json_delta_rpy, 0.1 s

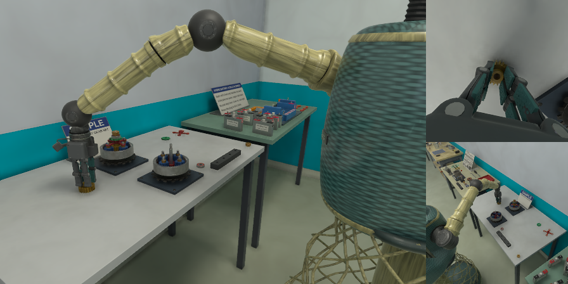R 951 -8 42, 1 -1 -100, 12 -99 1, 22. Base. Camera 385 744 483, 15 -93 -33, -98 -17 3

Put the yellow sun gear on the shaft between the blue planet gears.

{"arm": {"position": {"x": 0.0, "y": 0.0, "z": 2.8}, "grip": 0.00}}
